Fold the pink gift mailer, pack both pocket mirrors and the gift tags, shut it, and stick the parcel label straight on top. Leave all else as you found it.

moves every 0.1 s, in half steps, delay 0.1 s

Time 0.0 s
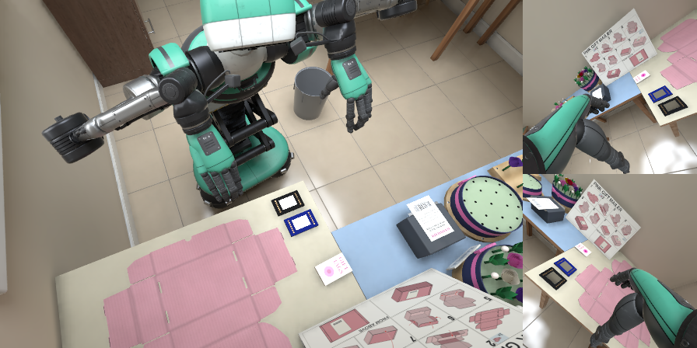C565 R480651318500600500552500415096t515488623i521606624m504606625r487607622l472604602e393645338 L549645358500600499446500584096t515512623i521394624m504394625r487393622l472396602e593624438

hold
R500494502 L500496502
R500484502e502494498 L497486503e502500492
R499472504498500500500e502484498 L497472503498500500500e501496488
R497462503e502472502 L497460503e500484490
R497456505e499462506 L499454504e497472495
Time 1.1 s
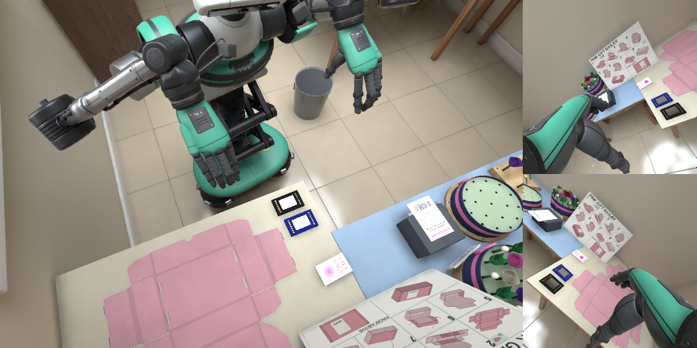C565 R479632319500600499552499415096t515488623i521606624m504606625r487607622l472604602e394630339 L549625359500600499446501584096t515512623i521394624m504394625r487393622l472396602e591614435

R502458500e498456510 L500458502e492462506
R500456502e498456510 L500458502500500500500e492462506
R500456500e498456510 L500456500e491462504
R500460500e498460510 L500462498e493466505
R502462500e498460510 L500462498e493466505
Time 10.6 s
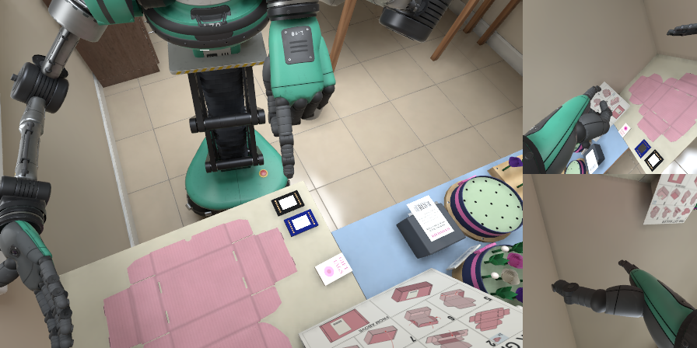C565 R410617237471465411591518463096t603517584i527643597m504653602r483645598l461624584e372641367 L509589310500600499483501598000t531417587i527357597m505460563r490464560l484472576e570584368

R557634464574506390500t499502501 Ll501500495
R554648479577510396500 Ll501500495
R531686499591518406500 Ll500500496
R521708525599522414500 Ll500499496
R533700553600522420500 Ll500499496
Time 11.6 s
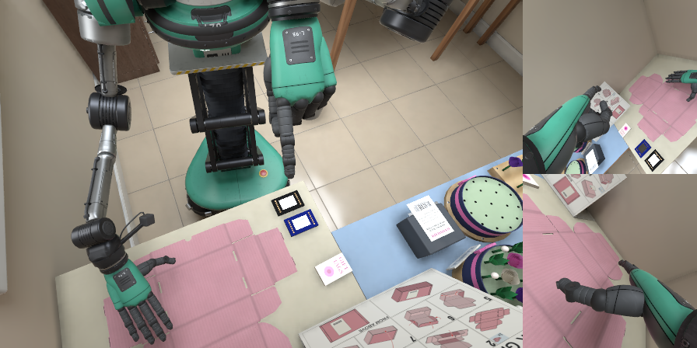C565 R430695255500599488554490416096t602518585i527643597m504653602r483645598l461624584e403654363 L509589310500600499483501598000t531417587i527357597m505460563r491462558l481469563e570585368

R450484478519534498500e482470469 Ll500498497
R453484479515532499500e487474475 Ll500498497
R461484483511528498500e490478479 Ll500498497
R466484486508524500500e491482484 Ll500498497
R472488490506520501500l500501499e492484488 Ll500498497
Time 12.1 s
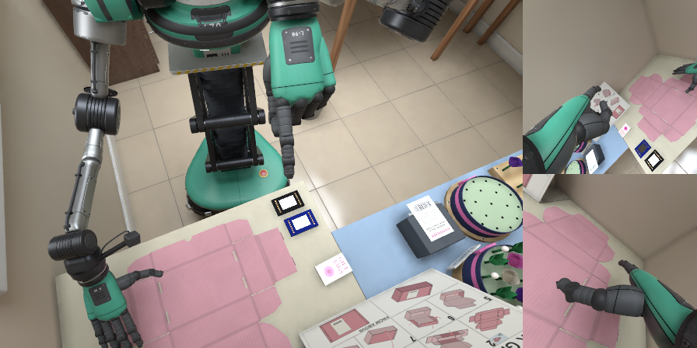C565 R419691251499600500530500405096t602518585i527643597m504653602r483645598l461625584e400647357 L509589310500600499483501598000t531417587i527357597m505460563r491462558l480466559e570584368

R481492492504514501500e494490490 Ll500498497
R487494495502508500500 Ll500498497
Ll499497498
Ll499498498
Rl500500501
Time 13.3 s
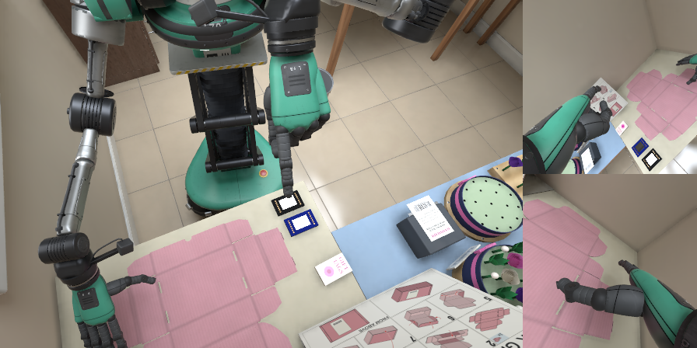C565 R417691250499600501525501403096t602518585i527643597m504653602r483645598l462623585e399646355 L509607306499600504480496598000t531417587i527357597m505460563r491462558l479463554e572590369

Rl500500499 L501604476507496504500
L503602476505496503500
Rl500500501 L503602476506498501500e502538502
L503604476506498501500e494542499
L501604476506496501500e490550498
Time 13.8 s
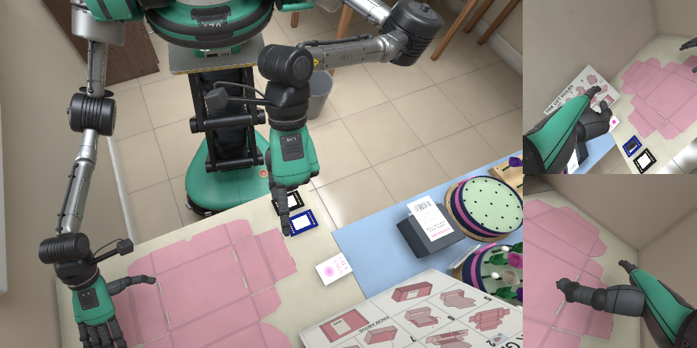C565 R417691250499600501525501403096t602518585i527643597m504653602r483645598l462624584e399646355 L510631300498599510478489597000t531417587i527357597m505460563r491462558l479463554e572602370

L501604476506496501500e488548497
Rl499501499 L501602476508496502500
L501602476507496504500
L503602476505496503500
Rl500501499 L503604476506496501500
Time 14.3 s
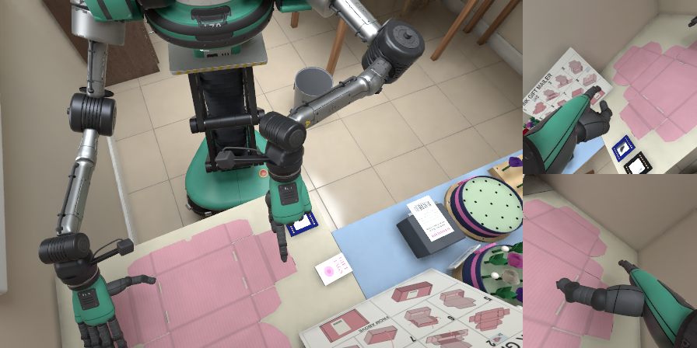C565 R417691250499600501525501403096t602518585i527643597m504653602r483645598l461624584e399646355 L511658294495598517475482595000t531417587i527357597m505460563r491462558l479463554e568613368

L503602476506496501500e473534492
L501604476506496501500e471532491
L501600476504496501500e467532493
L502568484502498500500
L500526492
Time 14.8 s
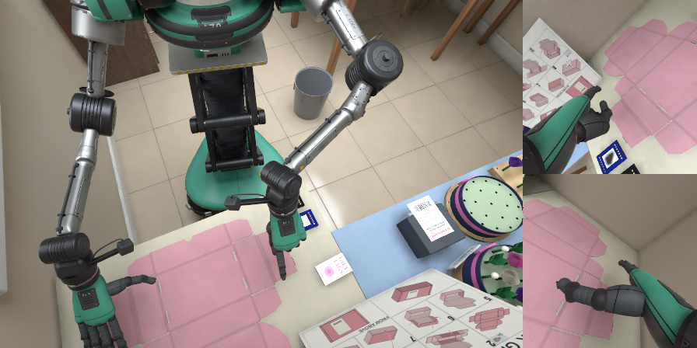C565 R417691250499600501525502403096t602518585i527643597m504653602r483645598l461625583e399646355 L511686288493597523472476593000t531417587i527357597m505460563r491462558l479463554e561622366

L500502498
hold
hold
hold
hold
L498498500
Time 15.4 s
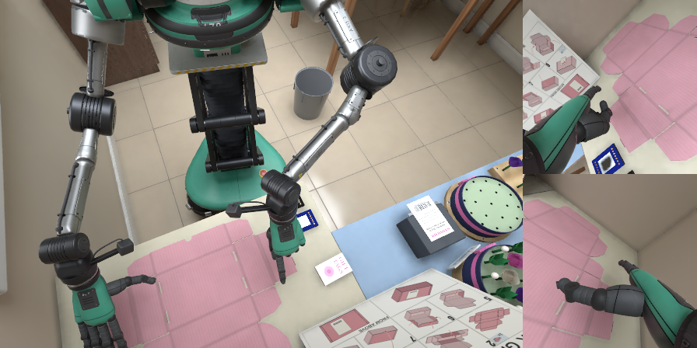C565 R417691250499600501525502403096t602518585i527643597m504653602r483645598l461625583e399646355 L511686287493597523472476593000t531417587i527357597m505460563r491462558l479463554e560622366

hold
hold
hold
R497538493 L505538495
R495576487 L510578490
R495594487 L512596490
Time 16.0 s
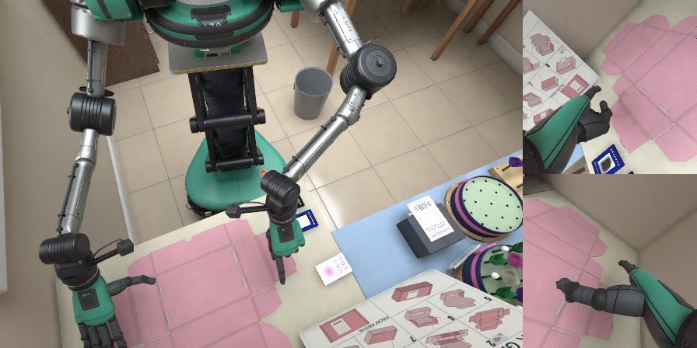C565 R417698249499600502525502403096t602518585i527643597m504653602r483645598l461625583e401645354 L512694286493597523472476593000t531417587i527357597m505460563r491462558l479463554e558625367

R497582487500500500500 L508586490
R497570493 L505574495
R501556496 L502560500
R500538500 L500540500
R500524500 L500526500e490504498
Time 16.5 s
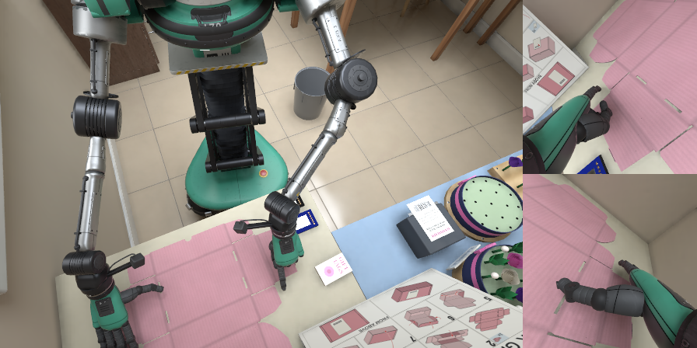C565 R416715247499600502525502403096t602518585i527643597m504653602r483645598l461625583e407640348 L514711285494597523472476593000t531417587i527357597m505460563r491462558l479463554e552632367

R498518500 L500518500
R500516498 L500520502i500501502
R500512500 Li501503504
Rm500498503 Li501505506
Rm500497505 L504510501i502507509
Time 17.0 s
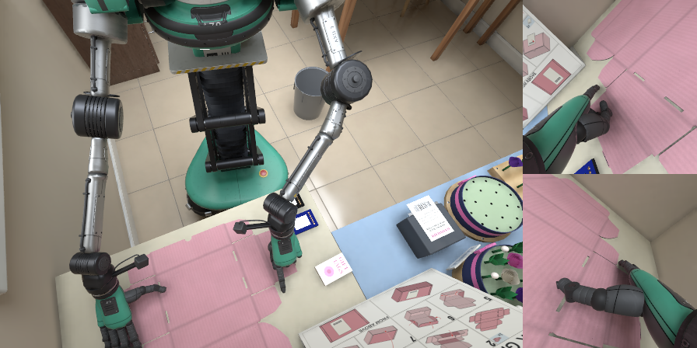C565 R416718247500600501525501403096t602518585i527643597m504655599r483645598l461625583e408638347 L513714285494598520472479594000t531417587i526353593m505460563r491462558l479463554e551632367

R500504498m500495507 Li503508509
Rm499493509 Li503511511
Rm499494507 Li503509509
R499506504m499500500 L499510506i501511511
R495508515m499504494 L494506517i500511511
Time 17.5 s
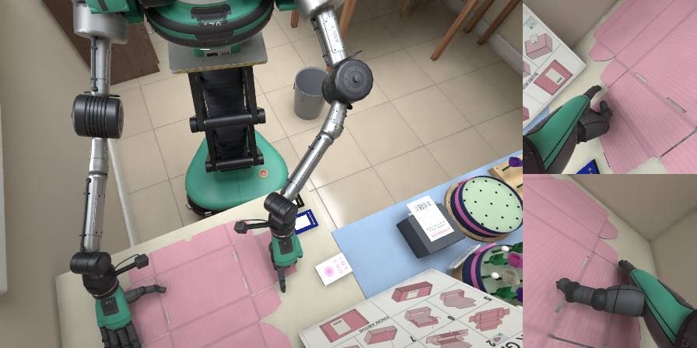C565 R416718247500600500525500403096t602518585i527643597m504654602r483645598l461625583e408638347 L514713284494598519472480594000t531417587i528356595m505460563r491462558l479463554e552632367

R490506528506500501500m499505493 L489502532i498510510
R484496546512500503500m500504493 L482502551i497510510
R478486561520500504500m501500499r499500501 L479504567i496508509
R477482567523500505500i499499501m501495506r499499502 L475506574508500502500i497506507
R475482564523500505500m500495507r498497503 L475508574i499505505e525504518
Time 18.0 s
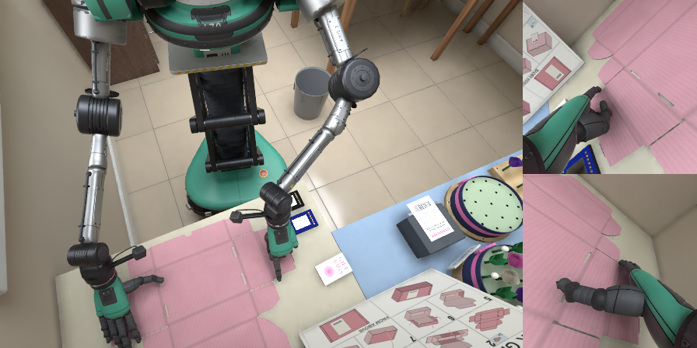C565 R412716257497600508525509404096t602518585i527644596m504658595r482646596l461625583e400649358 L510713294494598520472480594000t531417587i525358598m505460563r491462558l479463554e558633372

R475484564522500503500m500494508r499499501 L476508572i501504504
R475488564520502502500m500494508r499502497 L476508568i503503503
R476494560516500504500m500494508r501502497 L478506563i505503503
R479500555512500503500i501501500m500493509r501500500 L479506557i506504504
R480502553m500490512r501499501 L482506553i504505505
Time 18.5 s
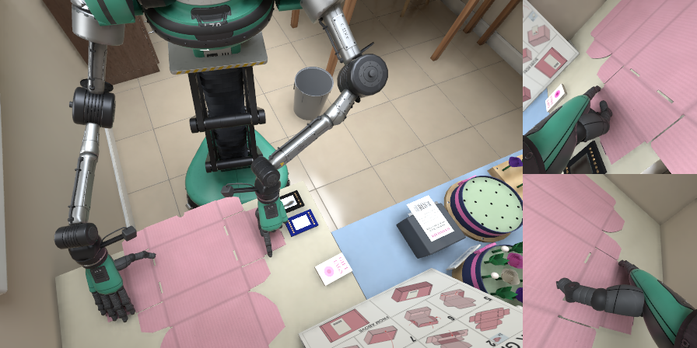C565 R406712272494598520525521406096t602518585i526643597m504656599r482646596l461625583e391654369 L503713310493598520472479594000t531417587i528356596m505460563r491462558l479463554e563635376

R480504553m500491510 L482506553i501506506
R479508555m500496504r500499501 L482504553i496507508
R482508551i500500499m499501498 L483506549i493508509e505502505
R486508534i500501499 L489506532i490508509e502500500
Ri500500499m499497503 Li491509509
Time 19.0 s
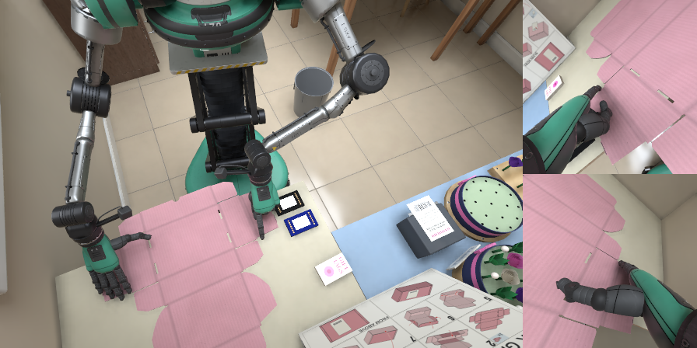C565 R402712284494598521525522406096t602518585i527644597m504657598r482645597l461625583e385657379 L499713322493598520472479594000t531417587i526356596m505460563r491462558l479463554e565636379

Ri500499501m499494507 L501506506508500500500
Rm499490511r501499502 Li499508507
R499504504i499499501m499488513r501498503 Li504507506
R502498502 L503502505i509506505
R509468496504498501500 L505470495i511505505
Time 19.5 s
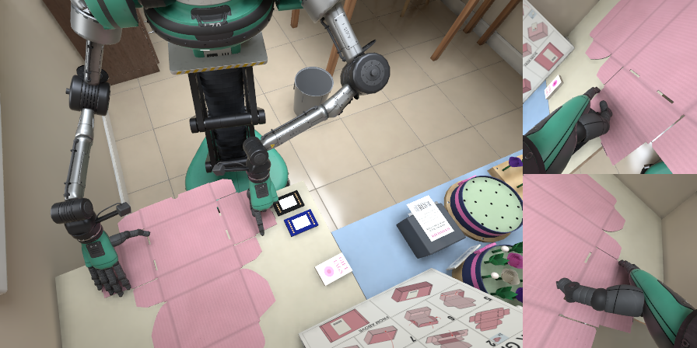C565 R401711284494598521525522406096t602518585i526643597m504653602r483644599l461625583e384657379 L499712322494598521472478594000t531417587i526358598m505460563r491462558l479463554e565636379

R520440494502494498500i500501499m500490510r499500499 L513436480502504500500i511504505
R546450514495488497500m501498502r499501498 L533430460491520502500i503501501
R570484544489482493500m501506494 L558450452483538502500i495496496
R584510564485480493500m501508492 L575476447477552501500i493495494
R585514568483480492500m500506494 L580492446473558502500i495494494e557460537
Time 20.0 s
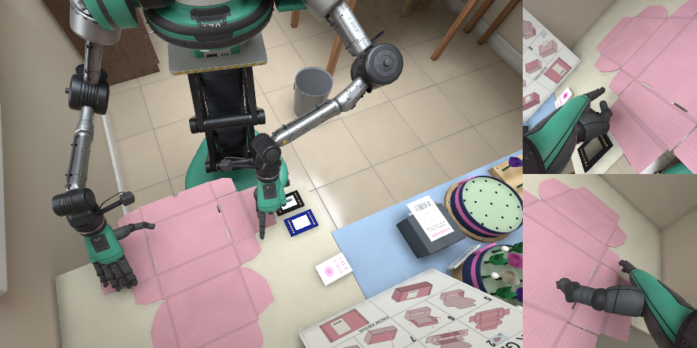C565 R412704289495599516535516408096t602518585i526644596m504649607r482644598l461625583e384659386 L507700314496599515490485598000t531417587i531361603m505460563r491462558l479463554e575628382

R585516568483480492500m500503497 L581504442470560504500i498495494e547462535
R580518563485480493500 L575508441472558506500i499495494
R563514549487484493500 L555510449476548505500
R547512537491488494500 L532514456482534506500
R538508531493490494500 L521516462487528505500i500500499
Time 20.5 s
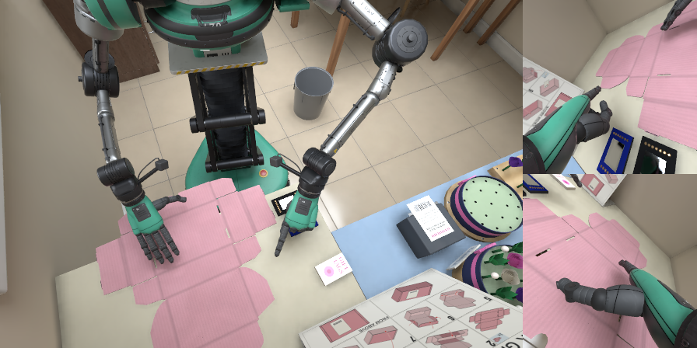C565 R432708304500600501550501413096t602518585i526644596m504653602r482645597l461625583e385662401 L525702300496600494538507592000t531417587i527354594m505460563r491462558l479463554e582620386

R535508528495490497500 L519514463488526506500i500501501
R529510525495492497500 L519514463488524506500i500502502e483490474
R523512517495494497500 L516514465489518504500e483514484
R515514514497496497500 L509514467491516504500e480542498
R514516511497498497500 L507514469491518504500e474558504
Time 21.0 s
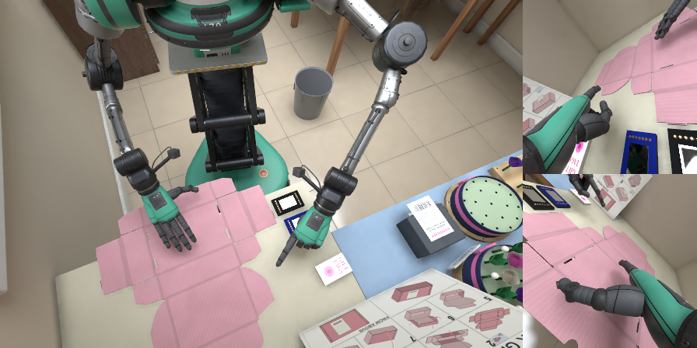C565 R439710310503600496556495417096t602518585i526644596m504653602r482645597l461625583e385663406 L529706290490599486555517582000t531417587i527356596m505460563r491462558l479463554e578622381

R514514509497498497500 L507514469491520504500e468562505
R514516511497496497500 L507516471491520504500
R508522508495498497500 L505514479493514505500
R503534503495500497500
R500538500495500497500 L500500498
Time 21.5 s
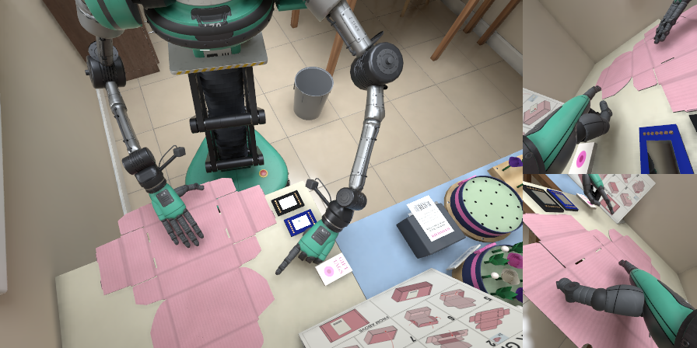C565 R442715312506600492557490419096t602518585i526644596m504653602r482645597l461625583e386663409 L530709283483597482566525571000t531417587i527356596m505460563r491462558l479463554e570633381

R500532500495500497500
R500522500489500495500
R502514498483500492500
R500512498479500491500t497499503
R500510498479500493500t495498506m500498502
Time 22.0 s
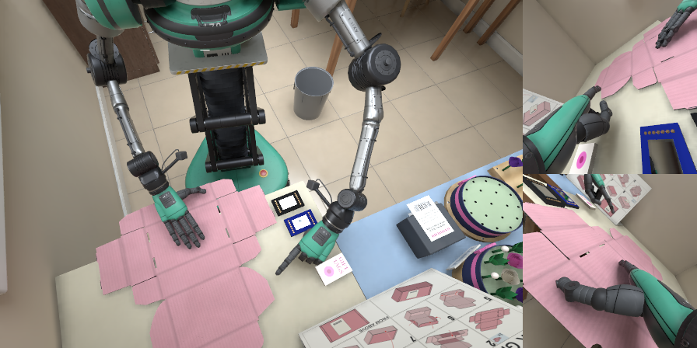C565 R443721311511598482557479420096t603518583i526644596m504654601r482645597l461625583e385663412 L530709283484597482566525571000t531417587i527356596m505460563r491462558l479463554e571633381

R500510498477500493500t493497508m500497503
R501512496477500493500t493497508m500496504
R501514496477500493500t493498508m501495506
R499514496479500493500
R498512498484500496500
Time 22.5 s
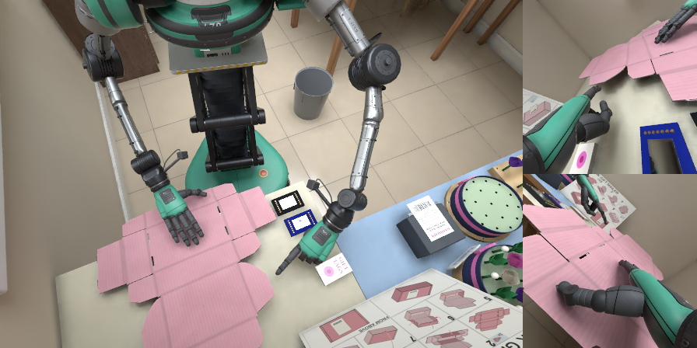C565 R444722310520590461553457427096t599515588i526644596m504654601r482645597l461625583e381661414 L530709283484597482566525571000t531417587i527356596m505460563r491462558l479463554e571633381

hold
hold
hold
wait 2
L500502500
hold
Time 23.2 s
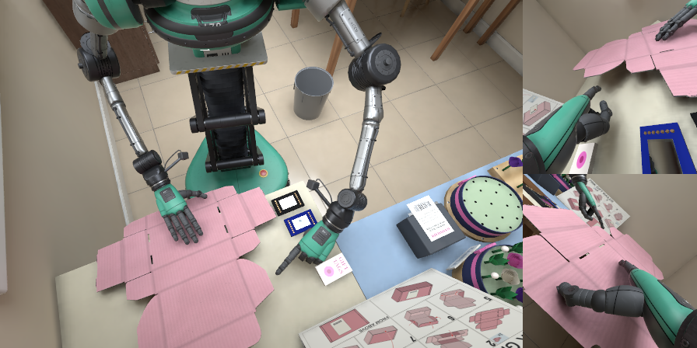C565 R444723310522588458553453429096t599515589i526644596m504654601r482645597l461625583e380660413 L530709283484597482566525571000t531417587i527356596m505460563r491462558l479463554e571633381

hold
L495502495
L474512486498504502500
L450520476497508503500
L434518473497508503500
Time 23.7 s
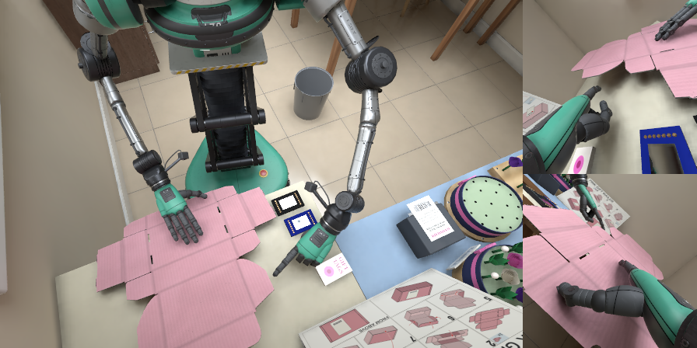C565 R444723310522588458553453429096t599515589i526644596m504654601r482645597l461625583e380660413 L524712280481596481568527569000t531417587i527356596m505460563r491462558l479463554e565636379

L431508470498506502500
L430502472498504500500
L434498473500504500500
L451490481
L470480489500502498500i499501501e496480483
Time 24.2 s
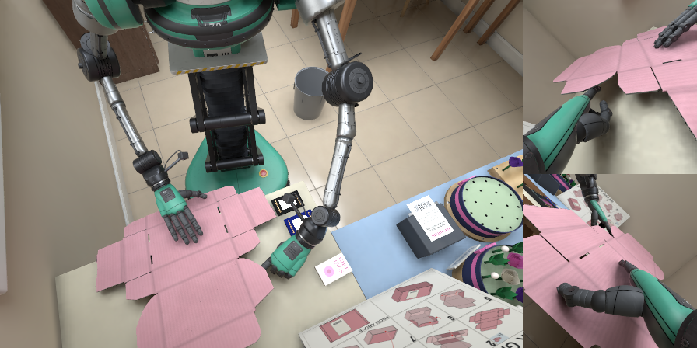C565 R444723310522588458553453429096t598515590i526644596m504655601r482645597l461625583e380660413 L509712274480596482570527566000t531417587i527356596m505460563r491462558l479463554e553637371

R500504502513500507500t500501500m500498502l499499500 L486484497e508480490
R499498506526500514500t501502499m500497503 L496492499500500498500i499501501e505490495
R498494508533500516500t502502497m500495505l499498502
R496494507535500516500t503502496m500492508r501499501 Li501499499
R496496507535500518500t501501499m501489512r502498503e530516486 Li502499499
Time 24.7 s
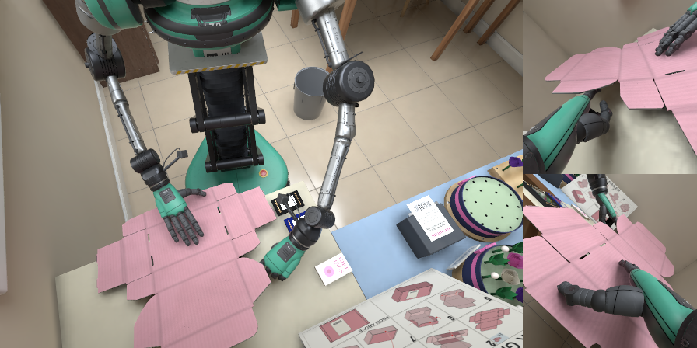C565 R443721312514595474556471422096t600517587i526644596m504656598r482645596l460623585e385662415 L507710274481597482570526566000t531417587i526357598m505460563r491462558l479463554e554635370

R496500509535500518500t499500501m502490511r502496505e528514477 Li502499500
R498508510535500518500m502492509r502496506
R498514508533500518500m502492509r502495506 Li501499499
R498516508524500512500m502493509 Li500499498
Ri501499501m502494508r501496504 Li499496494
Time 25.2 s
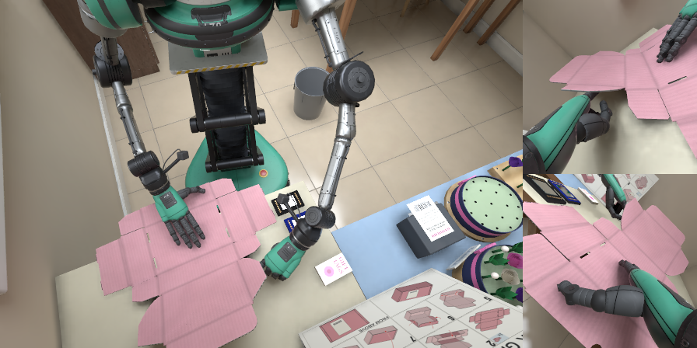C565 R442720313504600494557493418096t600517587i526644596m505656598r483645598l460623586e390665410 L507710274481597482570526566000t531417587i527357598m505460563r491462558l479463554e554635370

Rm502492510r500499501
Rt500500501i501498503m502489513r499500499 Li499496494
Ri501497503m501491510r498500499 L498496500500502500500i500499497
Ri501496504m501495506 L488474516503510497500i501501500
Ri500497503m501497504r498498502 L478448536506518493500i503503504
